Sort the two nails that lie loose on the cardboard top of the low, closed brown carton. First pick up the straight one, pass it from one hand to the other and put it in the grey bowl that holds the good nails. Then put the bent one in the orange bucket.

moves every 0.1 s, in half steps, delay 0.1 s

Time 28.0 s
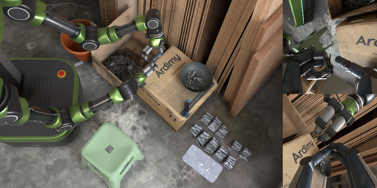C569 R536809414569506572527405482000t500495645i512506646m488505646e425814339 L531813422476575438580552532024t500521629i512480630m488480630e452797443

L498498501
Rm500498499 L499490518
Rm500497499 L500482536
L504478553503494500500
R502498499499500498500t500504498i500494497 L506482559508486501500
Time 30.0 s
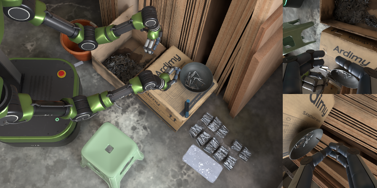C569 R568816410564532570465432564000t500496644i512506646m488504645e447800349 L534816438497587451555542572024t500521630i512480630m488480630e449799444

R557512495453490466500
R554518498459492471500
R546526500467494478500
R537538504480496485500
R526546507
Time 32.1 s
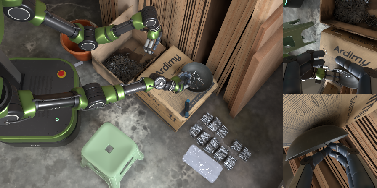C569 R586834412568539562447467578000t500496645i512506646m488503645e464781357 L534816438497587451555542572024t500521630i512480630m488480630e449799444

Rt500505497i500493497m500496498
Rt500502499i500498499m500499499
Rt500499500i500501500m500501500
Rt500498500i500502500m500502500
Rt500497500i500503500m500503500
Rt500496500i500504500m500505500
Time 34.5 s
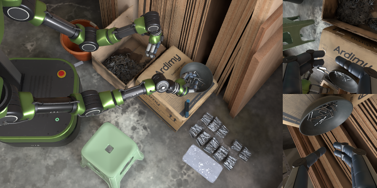C569 R591817398573537558452467581019t500481645i512517646m488518646e460788351 L536820432496588452545544578024t500521630i512480630m488480630e451797441

R542476372501520494500 L518558404529454523500
R538476371500520497500 L512558406535454518500
R535478370500520497500 L506554408538456513500
R529478370500518497500 L500548413543458506500
R526480369500518497500 L494542418547462501500
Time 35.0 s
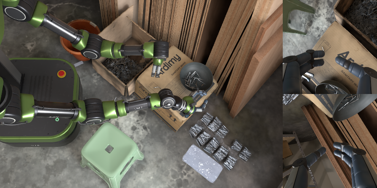C569 R601812367582534546464468588019t500481645i512517646m488518646e464787339 L540834411495596473506527596024t500521630i512480630m488480630e458789423

R524478369500518497500 L491532433543468496500
R521478371500518497500 L490522449536476494500
R515480386500516497500 L492510471523486494500
R511484407500514497500
R505490442
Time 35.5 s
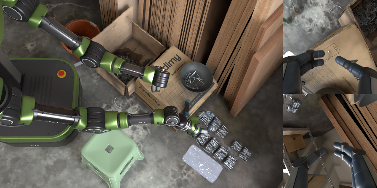C569 R606808339588532536475468591019t500481645i512517646m488518646e466786330 L538840399500600500487500599024t500521630i512480630m488480630e459785411

hold
hold
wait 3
L498500501
R498498504 L500500503
hold
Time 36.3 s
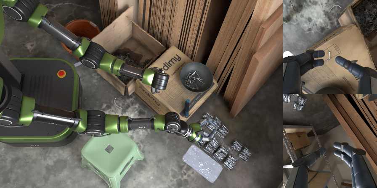C569 R606807334589532533477468592019t500481645i512517646m488518646e466786329 L538840399500600500486500599024t500521630i512480630m488480630e459785411

hold
hold
L511510504500498500500t500499500
L522524508500496500500t500497499i500502500m500502500
L529536510500494500500t500499500i500500501m500500501
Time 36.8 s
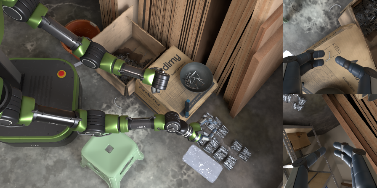C569 R606808334589532533477469592019t500481645i512517646m488518646e466786329 L539841400500600500486500599024t500521630i512480630m488480630e460784412

L525542509i500501500m500501500
L515540506500496500500
L505532503
L501518502
hold
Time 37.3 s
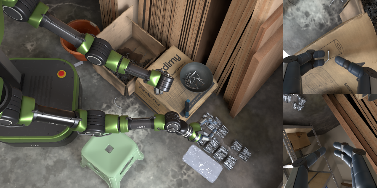C569 R606808334589532533477468592019t500481645i512517646m488518646e466786329 L543850401499600500483499599022t500520630i512481630m488481630e467774411

hold
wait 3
L497498500
L497502500
L497504500
L497506500
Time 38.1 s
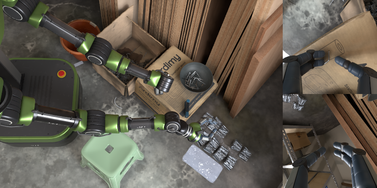C569 R606808334589532533477468592019t500481645i512517646m488518646e466786329 L544851401500600500483500599022t500520630i512481630m488481630e468772410

L498506501
L497508500
L496510501
L496512501
L496512501
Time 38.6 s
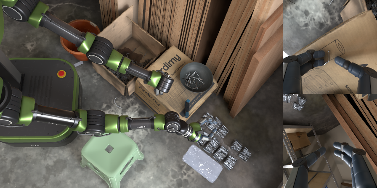C569 R606807334589532533477469592019t500481645i512517646m488518646e466786329 L544852401500600501483499598021t500519628i512481630m488481630e469770410

L496498501
Lt500502503
hold
hold
Lt500502502
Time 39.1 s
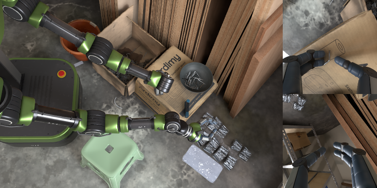C569 R606807334589532533477468592019t500481645i512517646m488518646e466786329 L544851401500600501483499599021t500519629i512481630m488481630e469770410

hold
Lt500495500i500505500m500505500
hold
Lt500495500
Lt500495500i500505500m500505500
Lt500496500i500505500m500505500
L496500501t500496500
